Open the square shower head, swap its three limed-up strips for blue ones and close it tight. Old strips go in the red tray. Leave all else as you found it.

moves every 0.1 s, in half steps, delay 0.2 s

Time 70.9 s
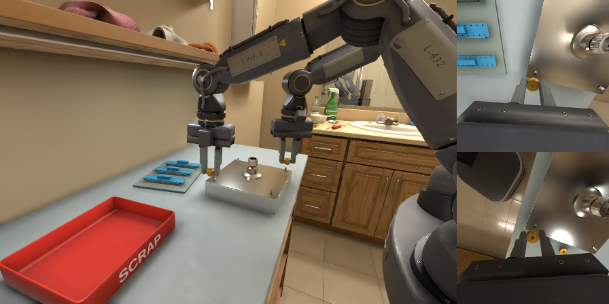C518 R551557402500600499402500517024e621462401 L493558374500600500588500453025e558468343

R511520529500606500500 L482518471500606503500e468500474
R511524529502604499500 L483524470500604500500
R512530526502602499500 L483530470500602500500
R508538521500586500500 L485536476500586500500
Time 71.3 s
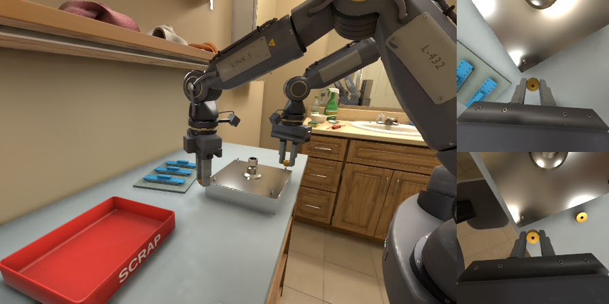C518 R553562408500600500444500583024e619462398 L488562368500600500529500404025e551467336

R507542517500568500500 L490540483500568503500
R505538511500538500500 L496538491498540501500
R504526502500514500512 L502528496500514500511
R504514502 L502514499
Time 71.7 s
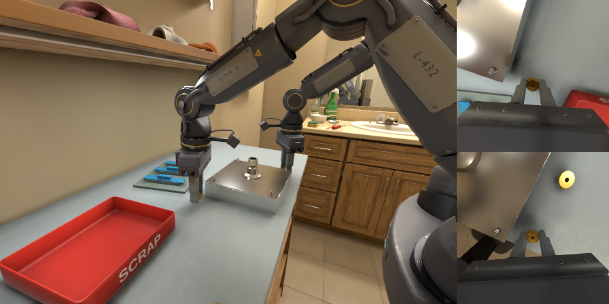C518 R554571412500600500490500599024e614464396 L486571364500600500479500402025e545470333

R503504500
L503498500
hold
hold
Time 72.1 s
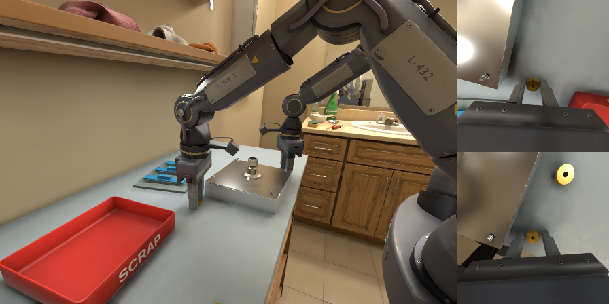C518 R554573412500600500492500600036e613465396 L486573364500600500478500402036e544471333

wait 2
R502480499
R502460496
R499436488 L502498499
R491422474500502500500
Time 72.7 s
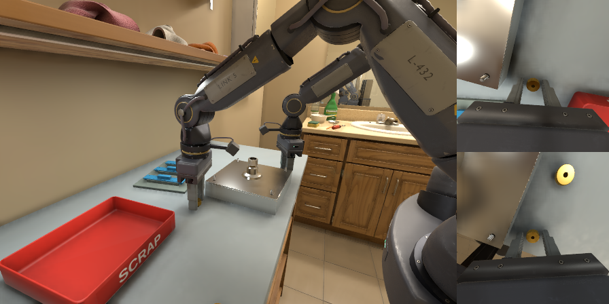C518 R554570412500600500492500600036e615463396 L486573364500600500478500402036e544471333

R475430449500508500500
R457446427500512500515
R434458424500512500500
R417466434500510500500
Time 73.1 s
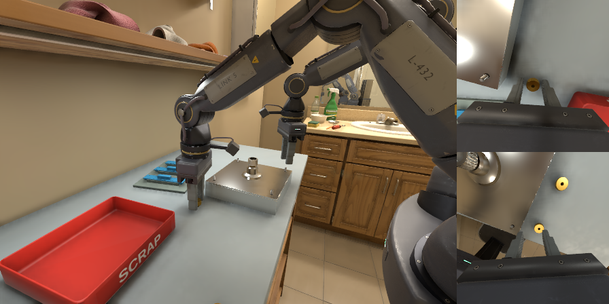C518 R550556404500600500495500600036e617460390 L486573364500600500478500402036e544471333

R411472449500510500500e436542463
R413478459500508500500
R432482471500506503500
R450486479500506503500
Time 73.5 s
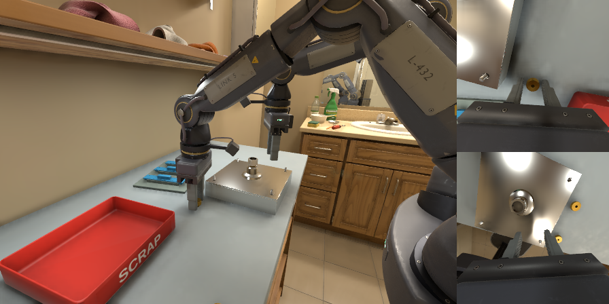C518 R532549391501600500503500600051e605468382 L486573364500600500478500402036e544471333

R474492492
R493498498
hold
hold
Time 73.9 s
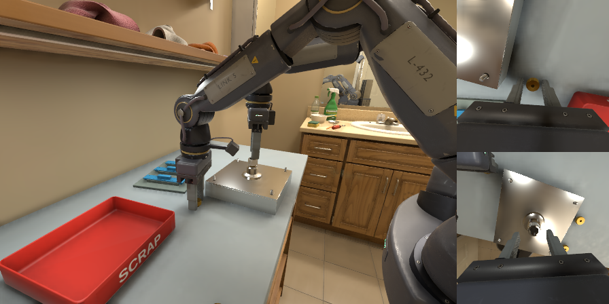C518 R523547387500600500507500600051e600473380 L486573364500600500478500402036e544471333

hold
hold
R504498502
hold
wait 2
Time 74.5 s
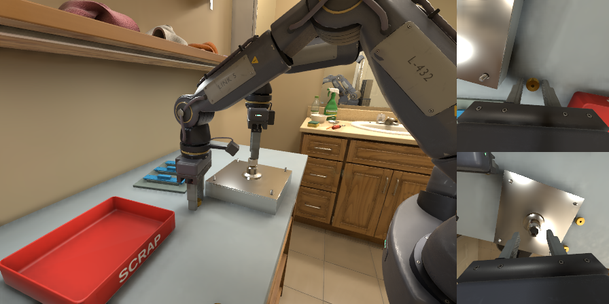C518 R523547388500600500507500600051e600473380 L486573364500600500478500402036e544471333

R500522503
R499544506
R501548504
R503536500
R503524500
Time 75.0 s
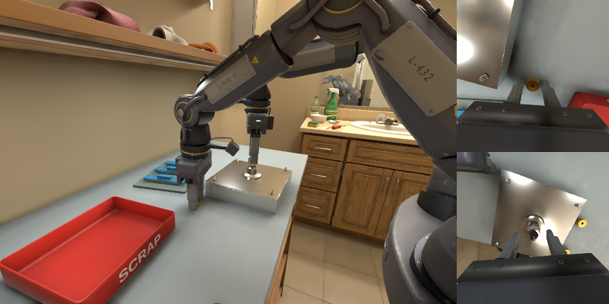C518 R522553388500600500506500600051e598475381 L486573364500600500478500402036e544471333

R503516500
R503510500
hold
hold
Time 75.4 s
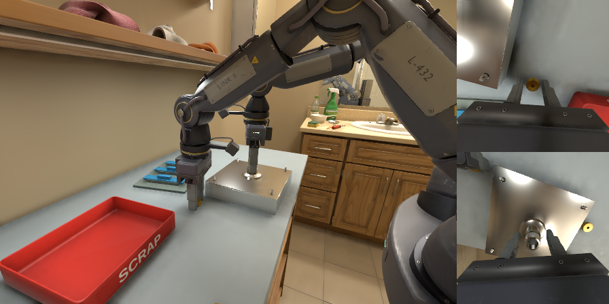C518 R522558388500600500507500600051e597476381 L486573364500600500478500402036e544471333

R503496500500500500469
hold
R503498500
hold
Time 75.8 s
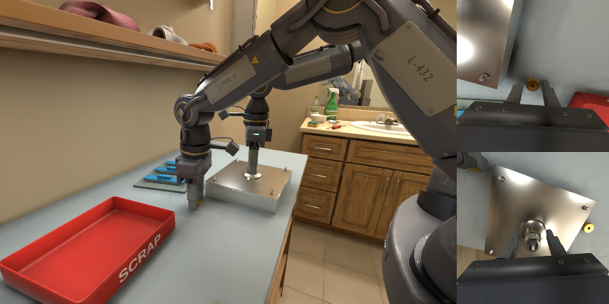C518 R522558388500600500507500600051e597476381 L486573364500600500478500402036e544471333

hold
hold
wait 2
R504480499 L503480500
R503462500 L506462501500502500500
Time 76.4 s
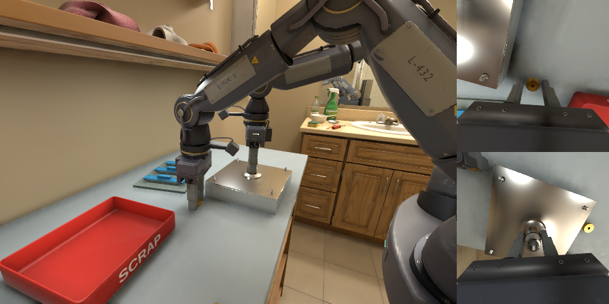C518 R522558388500600500507500600031e597476381 L486573364500600500478500402036e544471333

R504456502 L528446507500508500500
R509464509 L552446514500516500500
R523470538 L579458524500526500500
R538478572 L597476531500532500509
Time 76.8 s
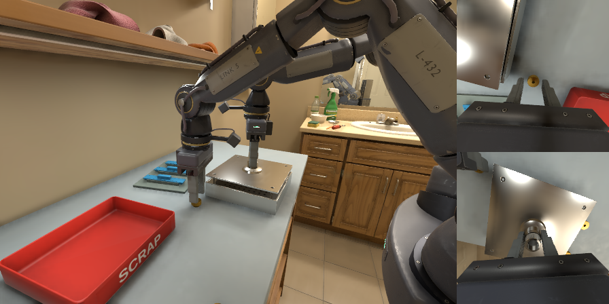C518 R523552389500600500506500600031e599474381 L489565365500600500474500403036e549465329

R551488594 L600486546498538501500
R557494602 L596488556498542501500
R557498602 L582490564500544500500
R556500603 L566490566500542500500
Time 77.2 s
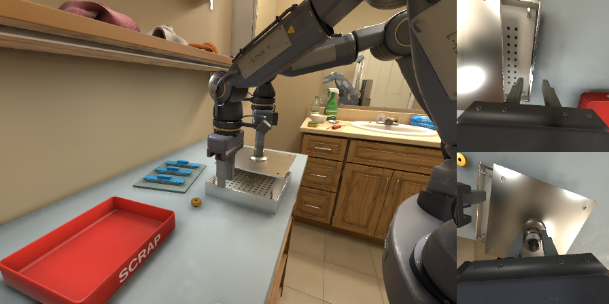C518 R531549405500600500506500600031e606469390 L509560373499600500450500413045e559459328

R556506603 L547492557500534500500e514506529
R556512600 L533492545502524499500
R557520602e519506543 L518496524502514499500
R554528597e514512542
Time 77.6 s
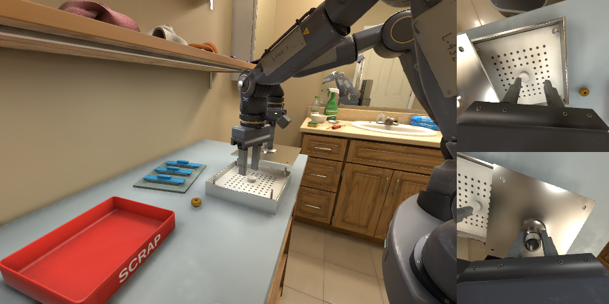C518 R543551427500600500506500600031e613467401 L521558386499600500428500431045e562459332

R545538581e505518541 L502498499500500500500
R536548563 L502498499
R522548536
R511540515
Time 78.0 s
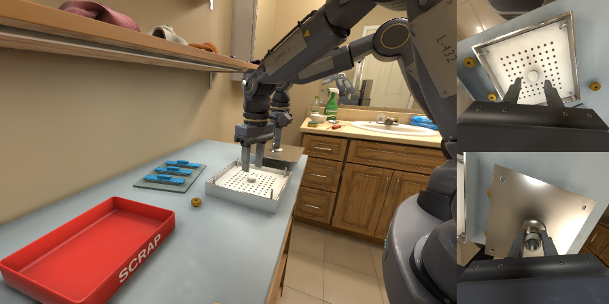C518 R553559447500600500506500600031e615470410 L523558389500600500425500433045e563460333

R503530500
R502522499500500500521
R500510497
hold
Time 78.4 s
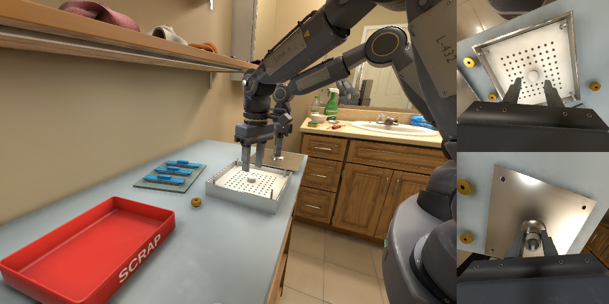C518 R555568451500600500507500600031e613473412 L523558389500600500425500433045e562460333

hold
hold
hold
hold
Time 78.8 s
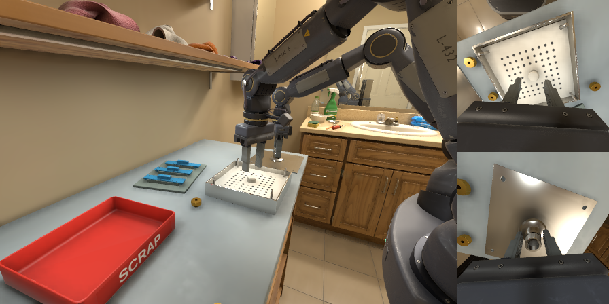C518 R555569451500600500506500600052e613473412 L523558389500600500425500433045e562460333

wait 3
R500498497 L500500497
hold
L500498497
hold
hold
L502516496
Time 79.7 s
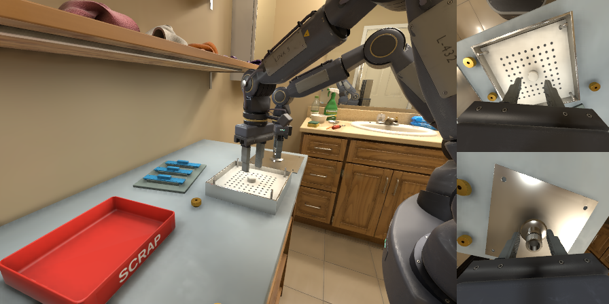C518 R555569450500600500506500600052e613473412 L522558388500600500425500433045e562460333

L502534496
L503534498
L503526498
L502518499
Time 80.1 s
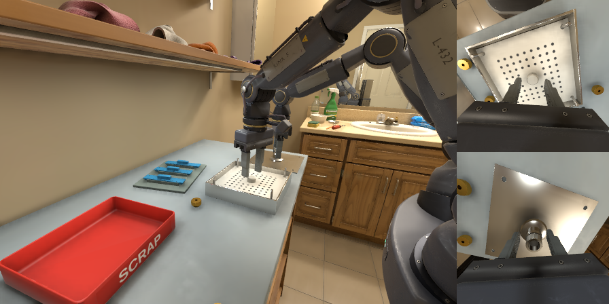C518 R555569450500600500506500600052e613473412 L523563388500600500425500433045e561461335

L500514500
hold
hold
L500498497500500500469
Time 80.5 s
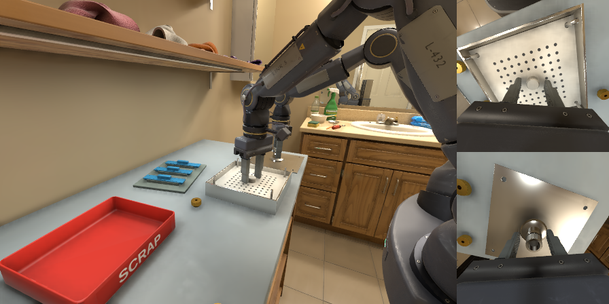C518 R555569450500600500506500600052e613473412 L523567388500600500425500433045e561462336

hold
hold
hold
hold
hold
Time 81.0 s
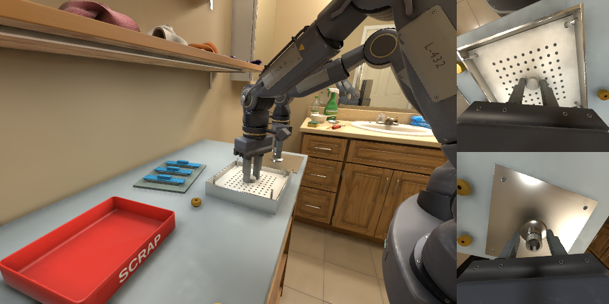C518 R555569450500600500506500600052e613473412 L522567388500600500425500433025e560462336

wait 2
R502466499 L502478499
R502436499 L502456499
R501440494 L503442498
R498462487502502503500 L500440490
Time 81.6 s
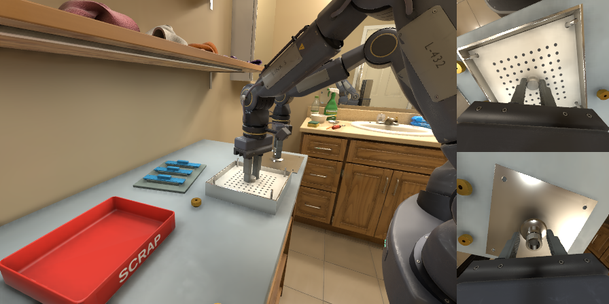C518 R555564450500600500506500600052e615471411 L522564388500600500425500433025e561461334

R488482457509508509500 L492454466
R478492422515514514460 L483470436
R469500394520518520460 L474484403
R465504382521518525460 L468490385
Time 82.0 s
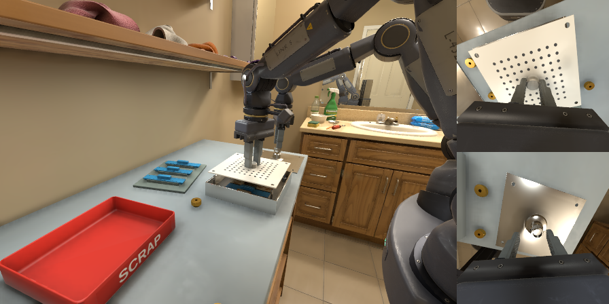C518 R553557444496600504510497599052e618465404 L521553383500600500425500433025e563456325

R467504383519518526460 L469496379
R465504382517520527469e494480390 L467500378
R466506379517520527500 L467512378
R466506379517518527500 L471528385
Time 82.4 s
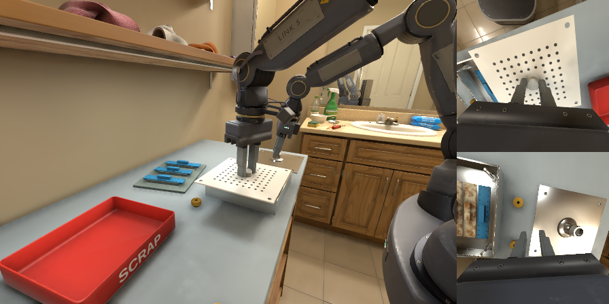C518 R546558420479596520526486596012e619458383 L515552359500600501425500433025e562452308

R468504382516516528500 L477550411
R471502392513516528500 L486564443
R476502413511512525500 L494564472
R484502437507508517500 L500554490498500501500
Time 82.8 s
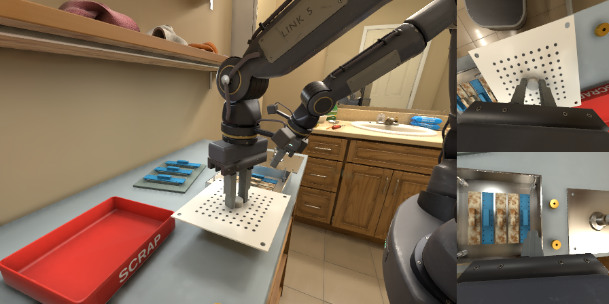C518 R538559394464587535542481589000e618460353 L508561337500600501425501433025e558453303

R492500466504506509500 L503538498
L503524500500500500520e488508521
L503510500
L503502500
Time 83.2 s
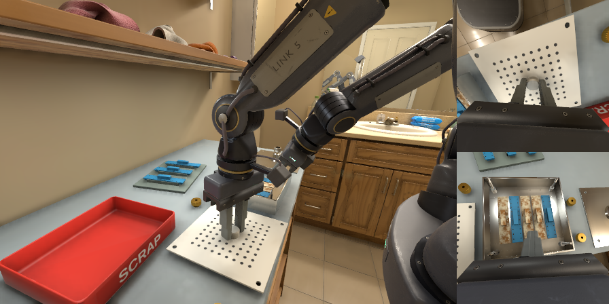C518 R535560382458580542549482585000e619464340 L508572334500600500425500433025e554456308

hold
hold
hold
hold
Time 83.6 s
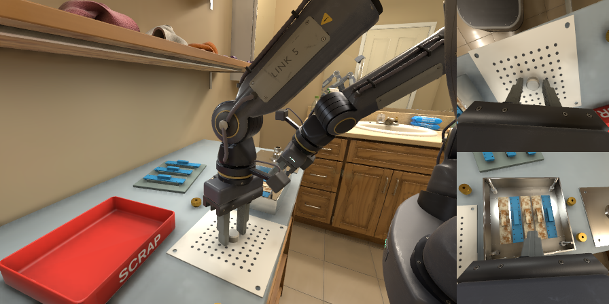C518 R535560382458580542549482585000e619464340 L508573334500600500425500433045e554456308

hold
hold
hold
R504500502 L504498502
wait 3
R494498485 L503478500
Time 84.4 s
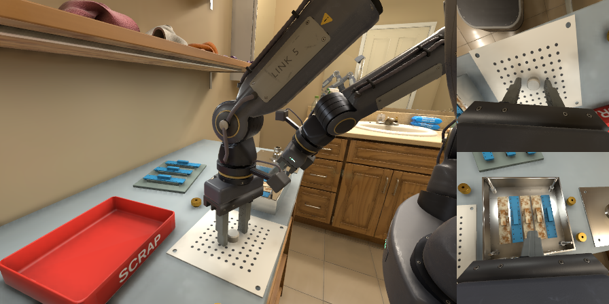C518 R535560383458581542549482585000e619464340 L508573335500600500425500433045e554456308

R489498471 L504456505500508500500
R488498467 L507450520500542500500
R490496473 L510458540498578501500
R494498485 L512470551498598501500
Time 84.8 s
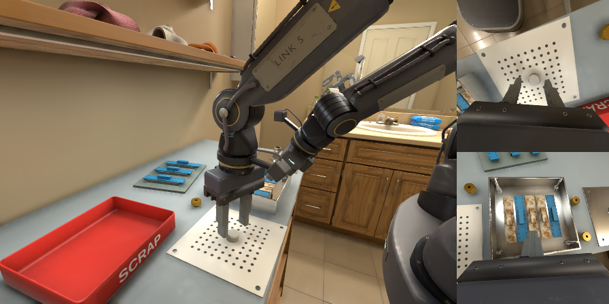C518 R533560378458580542549482585000e618466337 L508566336500600500417500444045e557454304

R499498496500498500500 L513484552500604500500
L513492552500608500500
L513496555501608502475
L515498554500606500500
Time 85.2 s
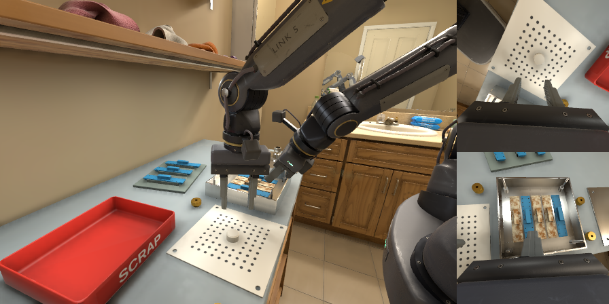C518 R531560376458581541548481586000e618466337 L510561348500600500402500517045e555455305

L513498552500606500500
L513498552500606500500e484512522
L515498554501606502500
L515498554501606502500
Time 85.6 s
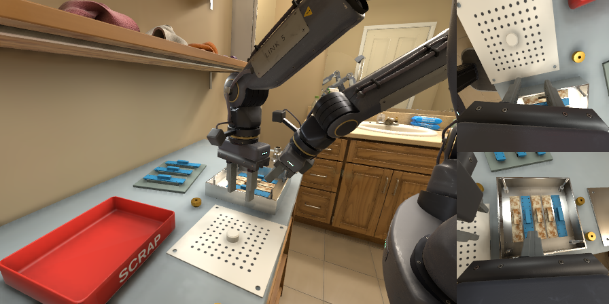C518 R531560376458581541548481586000e618466337 L513561359500600500444501583032e552457308

L512498553500608500500
L512498553500604500500
L513498548501594502500
L510498527501558502500
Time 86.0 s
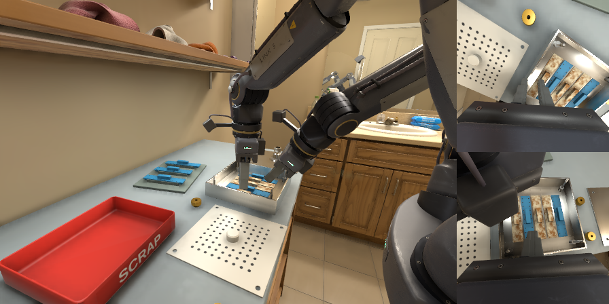C518 R531560376458581541548481586000e618466337 L515561371500600500520500598020e547461312

hold
hold
hold
R503516500 L502516499
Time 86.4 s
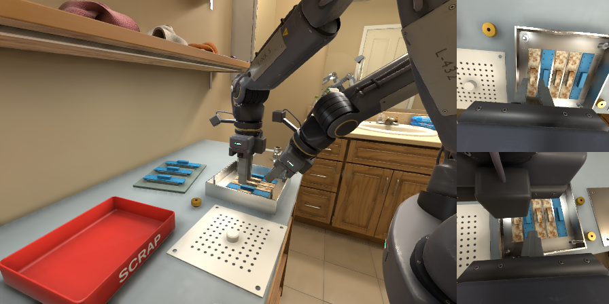C518 R532560376458581541548481586000e618466337 L516561374500600500545500589020e545462313

R503532500 L502532499
R501534502500502500500 L502534499
R502528499 L503528500
R502518499 L503518500
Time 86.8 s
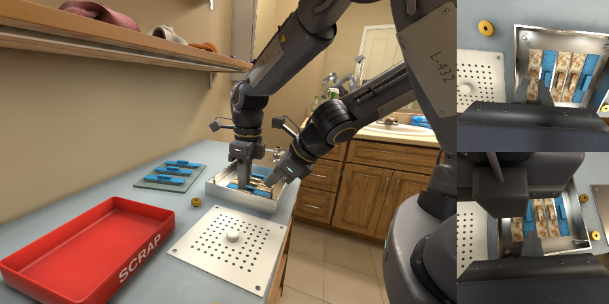C518 R531566376458581542549481585000e616469335 L516568374500600500544500590020e543464315

R503514500 L503512500500498500480
R503510500 L503506500
R503510500
R503510500
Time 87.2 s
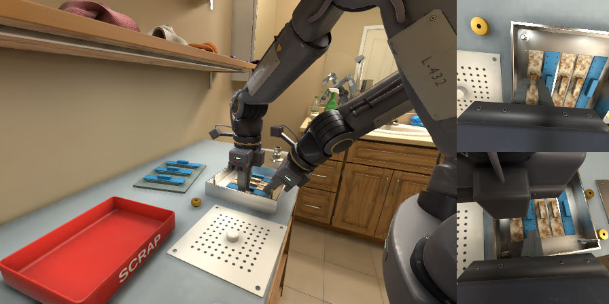C518 R531569376458581542549481585000e614471334 L516570374500600500544500590014e542465317

R503512500
R503516500
R503520500
hold
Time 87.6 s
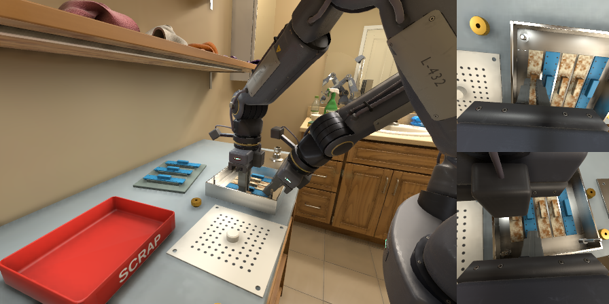C518 R531569376457580542549482585000e614472333 L516570374500600500544500590011e542465317

hold
L503492500
L503486500
L503478500
L502474499
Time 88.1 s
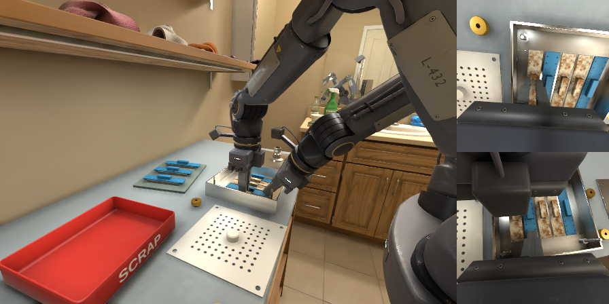C518 R531569376457580542549481585000e614472333 L516570374500600500544500590011e542465317

L500474500
L500484500
L501490502
hold
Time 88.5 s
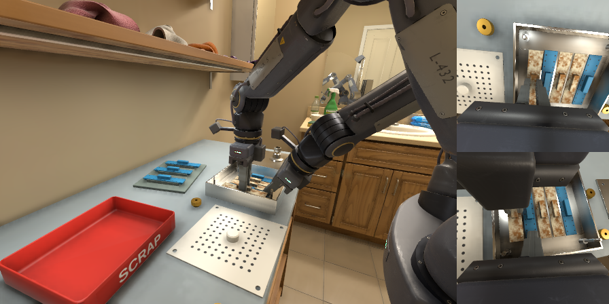C518 R531569376457580542549481585000e614472333 L516565374500600500544500590011e544464315

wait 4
L499500498
hold
L500500500
hold
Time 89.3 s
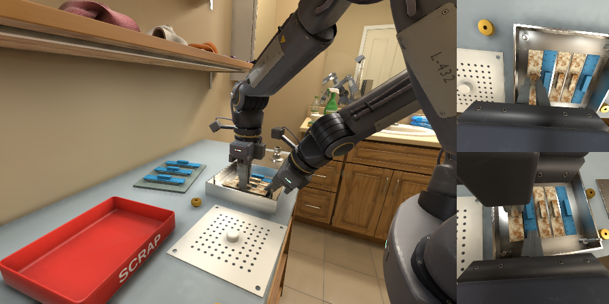C518 R531569376457580542549481585000e614472333 L516565374500600500544500590011e544464315

hold
L494482509
L487464517
L482458516501502502500
L478464507502502506500
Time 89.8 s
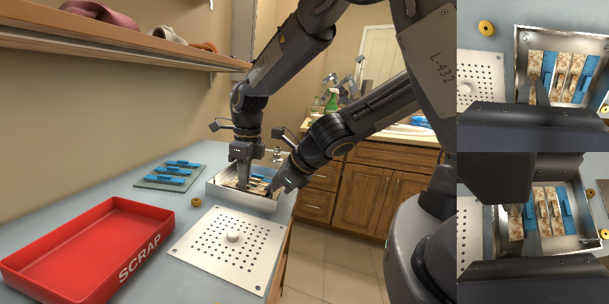C518 R531569376457580542549481585000e614472333 L515563375500600500544500590011e544464315

L472468496504502509500
L462472486506502515500
L436468463512504526500
L410460445516506535500
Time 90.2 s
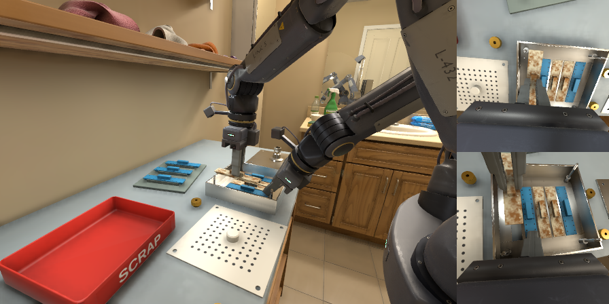C518 R531569376457580542549481585000e614472333 L509555376495600503545500589011e545462312

L396458432518504539500
L393462432516504538500
L394472434511502532500
L393478435507502527500
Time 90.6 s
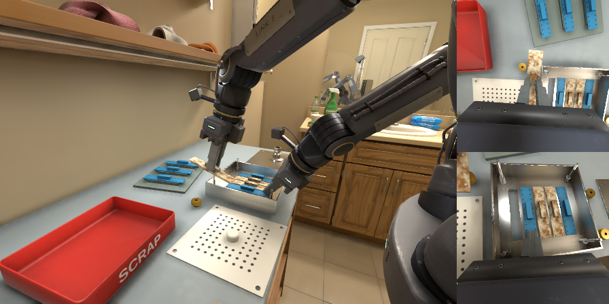C518 R531569376457580542549481585000e614472333 L490548364470594515548501588011e550457298

L408490446505500516500
L424502454e479512498
L443524463497496492500
L455544469493492478500
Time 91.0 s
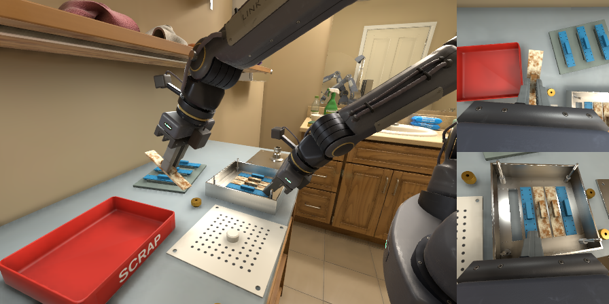C518 R531569376457580542549481585000e614472333 L468544351456588520548505588011e548459294

L462562471490488465500
L467572472488486459500
L475572476486486461500
L480566480486486463500e430584529
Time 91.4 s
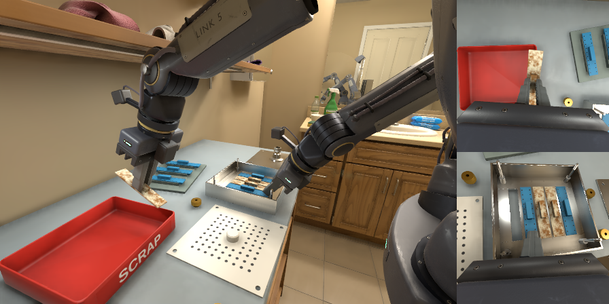C518 R531569376457580542549481585000e614472333 L458555344473595512543501590011e533470300

L487550485489488471500e445574520
L492534486492492479519e462556516
L498516494495496489500e480532510
L499504498
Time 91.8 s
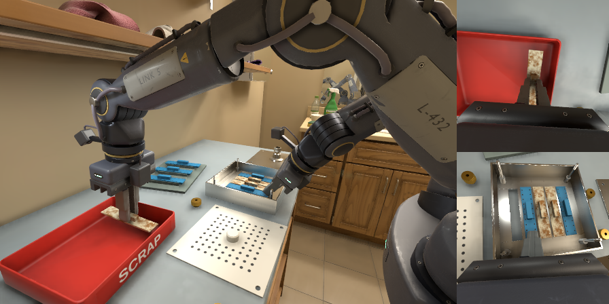C518 R531569376457580542549481585000e614472333 L454568339497600502534499594011e521485305

hold
hold
hold
hold
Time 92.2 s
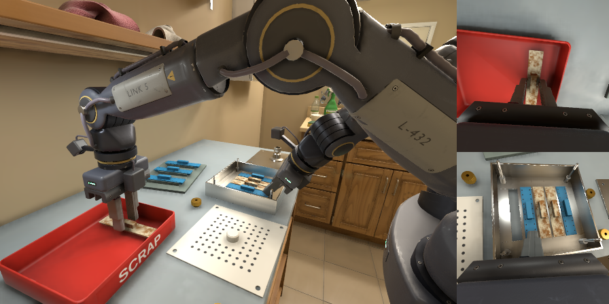C518 R531569376457580542549481585000e614472333 L454570339500600500533500594030e520487305

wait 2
L504478502
L511458505
L541450519500502500500
L576458536
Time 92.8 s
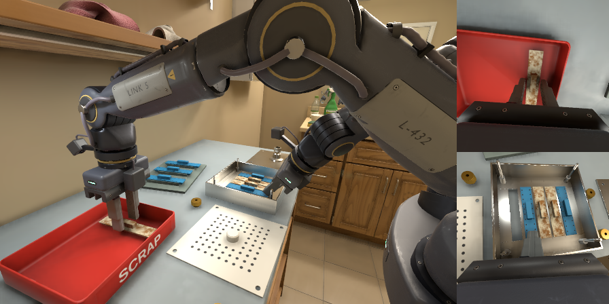C518 R531569376457580542549481585000e614472333 L454567339500600500533500594030e522485305

L599476547500504500500
L611492553500504500500
L617500558500504500500
L614502561499506498500
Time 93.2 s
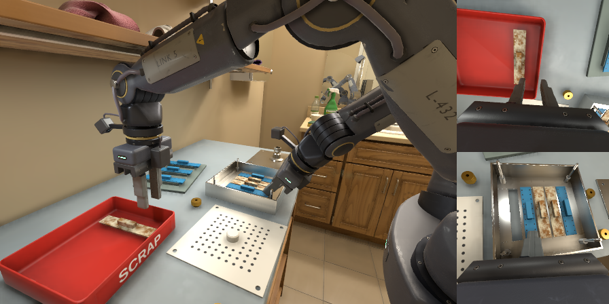C518 R531569376457580542549481585000e614472333 L471560347500600500535500594030e532472304

L608502567500506497500
L603502573502504499490
L599502578500504500500
L596502584499506498500
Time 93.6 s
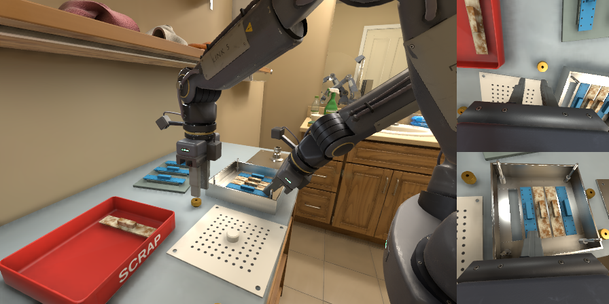C518 R531569376457580542549481585000e614472333 L495560361500600500539500592030e539466307

L588504587500506500500
L581504584500506500500
L565502569
L547500550502502499500
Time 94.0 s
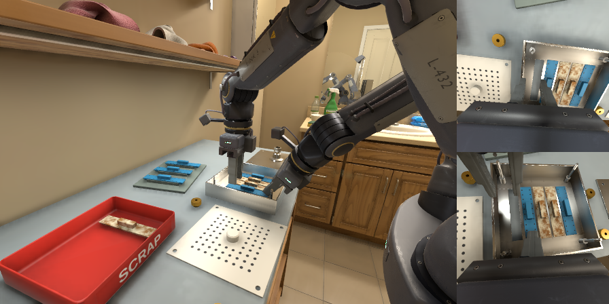C518 R531569376457580542549481585000e614472333 L516561381500600499543501590020e542466317

L524500527502502499500
hold
hold
hold
